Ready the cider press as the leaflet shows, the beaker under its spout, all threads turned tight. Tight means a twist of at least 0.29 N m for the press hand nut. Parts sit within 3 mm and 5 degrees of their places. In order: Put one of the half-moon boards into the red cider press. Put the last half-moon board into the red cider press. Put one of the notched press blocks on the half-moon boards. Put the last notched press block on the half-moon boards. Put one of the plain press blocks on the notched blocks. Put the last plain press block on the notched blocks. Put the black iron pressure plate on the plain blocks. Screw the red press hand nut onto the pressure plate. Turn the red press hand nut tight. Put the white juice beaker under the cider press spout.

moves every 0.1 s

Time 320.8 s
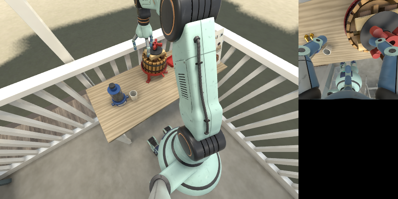C562 R490610401499600499599501486106t500438647i550532647m446531647e518531320

R499501509i502496500
hold
Ri504499500
Ri505500499
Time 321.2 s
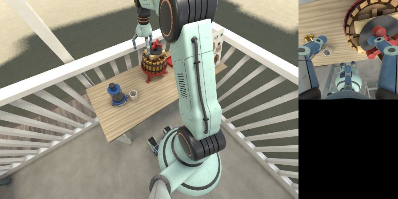C562 R490610402499600500599501486106t500438647i550529647m446531647e518533322

hold
Ri505501499
Ri505501499
hold
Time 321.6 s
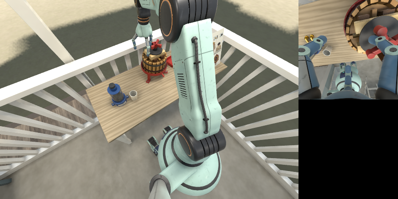C562 R490610402499600500599501486107t500438647i553529647m446531647e518533321

Ri505502500
R500500502
R501500508i504503500
R503500514
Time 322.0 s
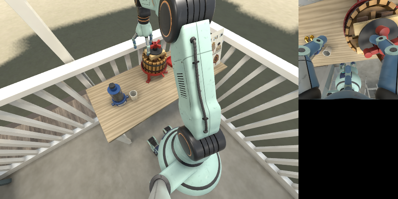C562 R490610405499600500599501486108t500438647i555530647m446531647e518534323

R506501515i502502499
R509501513
R512500511
R514501509
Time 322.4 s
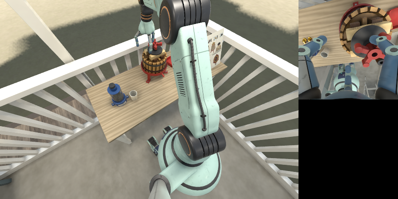C562 R494610410499600500599501486108t500438647i554531646m446531647e519538327

R515501506
R515500503
R516500500i502503500
R517500497i502505500
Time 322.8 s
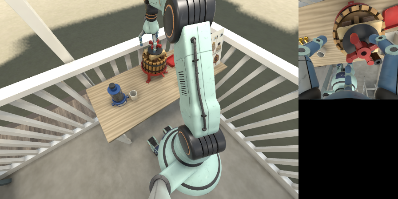C562 R501610411499600500599501487108t500438647i555528646m446531647e522538327

R516500493
R515501490
R513501487
R511500487i499512500
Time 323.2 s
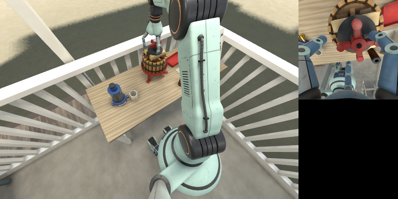C562 R505610407499600500599501488109t500438647i560523646m446531647e524533323

R507500490i495514500
R505500494i492516500
Ri489517500
Ri488518500
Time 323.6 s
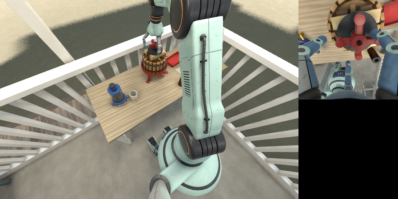C562 R506610405499600500599501489111t500438647i563522645m446531647e525531321

R504500497i486519500
R503500500i485520500
R501500503i484520500
R500499504i485520499
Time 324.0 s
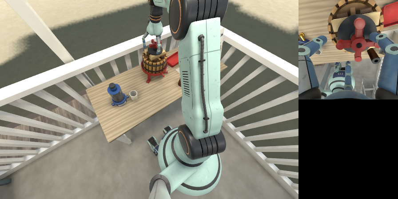C562 R506610407499600500599501489109t500438647i558526646m446531647e525533323

R500497503i487519499
R501493501
R502486499i490517498
R503476498
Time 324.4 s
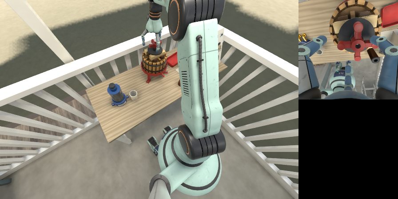C562 R505606409499600499599501488109t500438647i553533646m446531647e524534324

R503468497
R502470497i494506500
R500478500i505490502
R499489501i508487502
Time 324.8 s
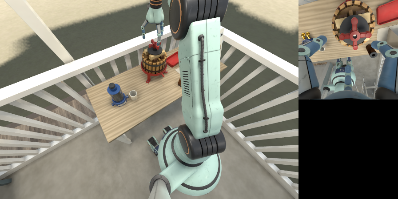C562 R505595408499600500599501486108t500438647i548539646m446531647e524533323

Ri507489501
hold
hold
R498502497502497499500t500507500i495496500m506497500
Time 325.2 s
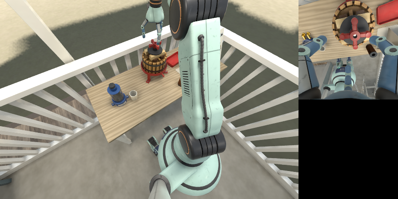C562 R505595408499600500599501487108t500438647i553531647m446531647e524533323

R495505493504494498500t500504500i496497500m504498500
R492508486508490496500t500513500i484491500m516491500
R490511481512487495500t500502500i496498500m504498500
R488513477514484494500i497498500m503499500
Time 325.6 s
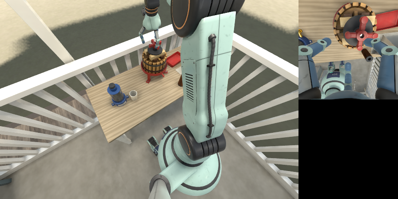C562 R502598403504599511600496500085t500448647i543525647m457525647e523525313

R488516474516481493500t500498500
R488520473517479494500t500501500
R488523472517476495500i496498500m504498500
R486528471516474498500t500512499i484491497m517490497
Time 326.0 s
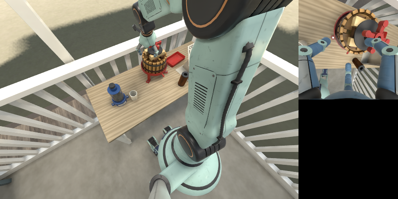C562 R496608391503591540592482533086t500447647i543525647m457525647e525515296

R484533471515472500500t500501500i500500499m501499500
R485533473512473502500t500499500i505503500m495502500
R486531474510476504500t500496500
R489527478508480504500
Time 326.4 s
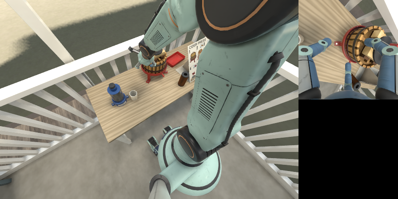C562 R489622380482583554575476562086t500448647i544525647m456525647e527512288

R491525481507482503500
R491526481506482503500
R490527479506482504500
R489530476508478504500
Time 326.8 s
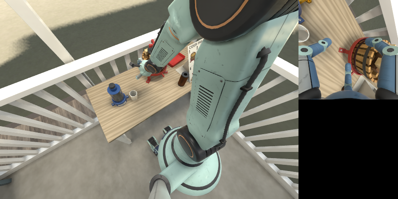C562 R484633371464576554556471578088t500448646i545526647m455526647e526513291

R490533474509474503500
R489534470509470504500
R487533467507467506500
R489532466506465509500
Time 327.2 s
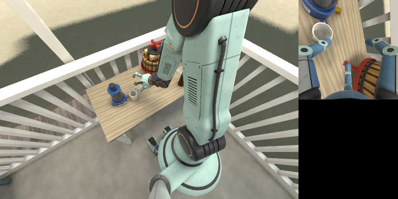C562 R478647357437566540518462591088t500448646i545526647m455526647e523521306

R492529468504467510500
R495522474502474508500
R497514483501483506500
R499507491501491503500
